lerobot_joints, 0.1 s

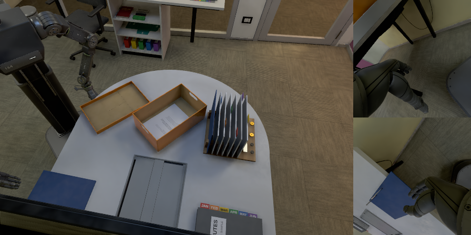R joints 38 62 -74 76 134 -20 104, 548 -335 833, 76 64 -10, -7 -7 -100, 24, tips 13 21 105, 18 57 105, 4 58 105, -10 58 102, -24 60 92. L joints -25 42 -61 83 -68 -42 124, 107 244 593, 0 0 -100, -100 0 0, 81, tips 13 10 103, 18 -89 104, 3 -90 105, -11 -90 102, -24 -88 86. Torso joints 790. Base. Camera 1298 58 1914, -44 37 -82, 63 78 1
{"right_j1.pos": 37.7, "right_j2.pos": 61.9, "right_j3.pos": -73.5, "right_j4.pos": 75.8, "right_j5.pos": 133.5, "right_j6.pos": -20.5, "right_j7.pos": 103.7, "right_grip.pos": 30, "right_thumb_x.pos": 12.7, "right_thumb_y.pos": 21.2, "right_thumb_z.pos": 104.7, "right_index_x.pos": 17.6, "right_index_y.pos": 57.5, "right_index_z.pos": 105.4, "right_middle_x.pos": 3.8, "right_middle_y.pos": 58.1, "right_middle_z.pos": 105.2, "right_ring_x.pos": -10.4, "right_ring_y.pos": 58.3, "right_ring_z.pos": 102.3, "right_little_x.pos": -23.6, "right_little_y.pos": 59.7, "right_little_z.pos": 91.7, "left_j1.pos": -25.5, "left_j2.pos": 42.4, "left_j3.pos": -61.1, "left_j4.pos": 82.8, "left_j5.pos": -68.4, "left_j6.pos": -42.2, "left_j7.pos": 124.3, "left_grip.pos": 100, "left_thumb_x.pos": 12.6, "left_thumb_y.pos": 10.3, "left_thumb_z.pos": 103.3, "left_index_x.pos": 17.7, "left_index_y.pos": -89.1, "left_index_z.pos": 104.2, "left_middle_x.pos": 3.4, "left_middle_y.pos": -89.6, "left_middle_z.pos": 105.2, "left_ring_x.pos": -10.5, "left_ring_y.pos": -90.1, "left_ring_z.pos": 102.1, "left_little_x.pos": -23.7, "left_little_y.pos": -87.9, "left_little_z.pos": 85.7, "t1.pos": 790.3, "forward.pos": 0.0, "left.pos": 0.0, "turn_left.pos": 0.0}

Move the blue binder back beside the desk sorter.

{"right_j1.pos": 36.0, "right_j2.pos": 60.6, "right_j3.pos": -71.6, "right_j4.pos": 74.1, "right_j5.pos": 134.9, "right_j6.pos": -21.0, "right_j7.pos": 101.1, "right_grip.pos": 30, "right_thumb_x.pos": 13.1, "right_thumb_y.pos": 20.7, "right_thumb_z.pos": 104.9, "right_index_x.pos": 17.6, "right_index_y.pos": 57.6, "right_index_z.pos": 105.4, "right_middle_x.pos": 3.7, "right_middle_y.pos": 57.6, "right_middle_z.pos": 105.9, "right_ring_x.pos": -10.4, "right_ring_y.pos": 58.2, "right_ring_z.pos": 102.3, "right_little_x.pos": -23.5, "right_little_y.pos": 59.6, "right_little_z.pos": 91.7, "left_j1.pos": -25.5, "left_j2.pos": 42.4, "left_j3.pos": -61.0, "left_j4.pos": 82.8, "left_j5.pos": -68.4, "left_j6.pos": -42.2, "left_j7.pos": 124.3, "left_grip.pos": 100, "left_thumb_x.pos": 12.6, "left_thumb_y.pos": 10.3, "left_thumb_z.pos": 103.3, "left_index_x.pos": 17.7, "left_index_y.pos": -89.1, "left_index_z.pos": 104.2, "left_middle_x.pos": 3.4, "left_middle_y.pos": -89.6, "left_middle_z.pos": 105.2, "left_ring_x.pos": -10.5, "left_ring_y.pos": -90.1, "left_ring_z.pos": 102.1, "left_little_x.pos": -23.7, "left_little_y.pos": -87.9, "left_little_z.pos": 85.7, "t1.pos": 790.3, "forward.pos": 0.0, "left.pos": 0.0, "turn_left.pos": 0.0}
